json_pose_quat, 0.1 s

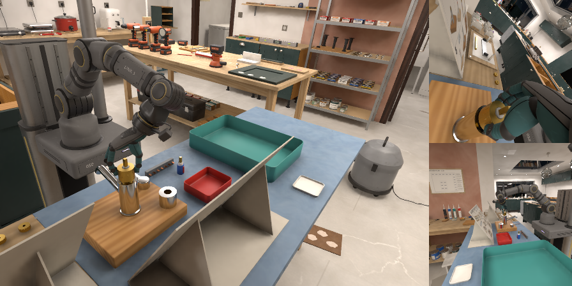R 494 -107 173, 0 -1 -100, -65 -76 1, 36, tips 13 15 105, 20 63 106, 5 63 106. Base. Camera 991 -430 560, -52 72 -47, 79 61 6
{"arm": {"position": [0.494, -0.107, 0.173], "rotation": [0.004, 0.938, -0.348, -0.001], "gripper": 0.036, "thumb": [0.013, 0.015, 0.105], "index": [0.020, 0.063, 0.106], "middle": [0.005, 0.063, 0.106]}, "base": [0.000, 0.000, 0.000]}

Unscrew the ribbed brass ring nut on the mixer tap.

{"arm": {"position": [0.494, -0.106, 0.172], "rotation": [0.004, 0.975, -0.223, 0.000], "gripper": 0.018, "thumb": [0.017, 0.053, 0.089], "index": [0.018, 0.044, 0.100], "middle": [0.004, 0.045, 0.098]}}
